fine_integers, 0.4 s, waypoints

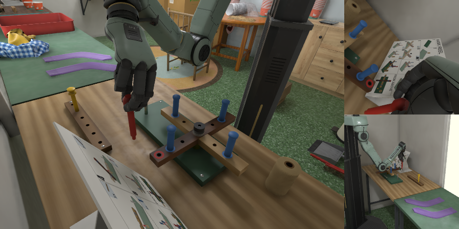R 226 536 205, 16 24 -96, -78 63 3, 20, tips 20 36 149, 31 75 150, 8 75 150, -13 52 67. Base. Camera 23 869 448, 23 -77 -59, -94 -32 5
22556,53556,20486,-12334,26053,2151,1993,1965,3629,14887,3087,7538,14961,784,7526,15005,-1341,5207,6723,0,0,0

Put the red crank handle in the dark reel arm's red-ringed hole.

15047,55230,20912,-13009,25876,2311,541,1978,4822,14597,3015,7127,14867,769,6913,14755,-1337,5159,6760,12,-1,0
